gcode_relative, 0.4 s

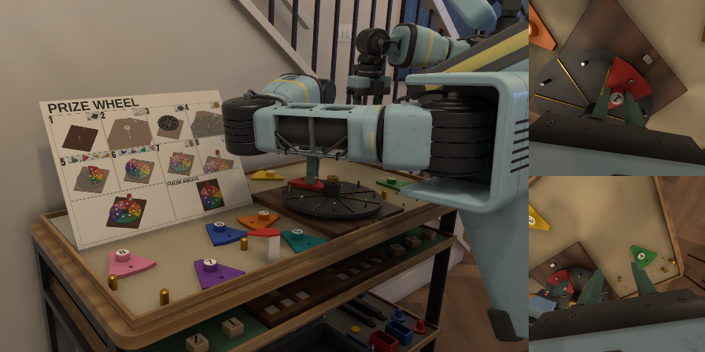R 519 -140 190, -1 0 -100, -26 -97 0, 50. L 498 79 73, 0 -1 -100, 51 -86 0, 24. Base. Camera -234 851 408, 73 -61 -30, -64 -77 2

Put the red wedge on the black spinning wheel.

T2 G91 G1 X0.1 Y0.0 Z-4.0 A0.0 B0.0 C0.0 S13.4
